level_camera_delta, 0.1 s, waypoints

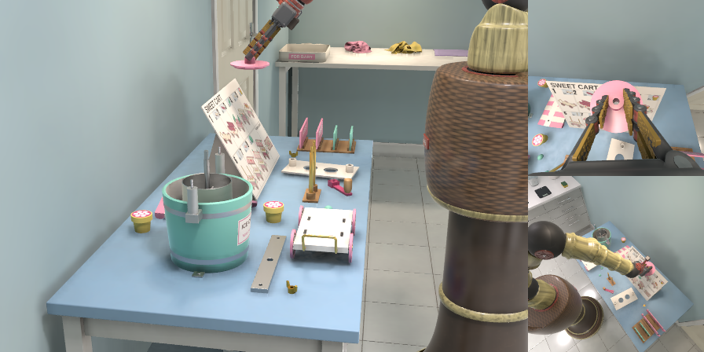R -37 289 1969, -64 77 5, 6 -1 100, 30. Base. Camera 662, 0 33 95, 100 0 0

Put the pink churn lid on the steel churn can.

R480500390500482500471 B500501500
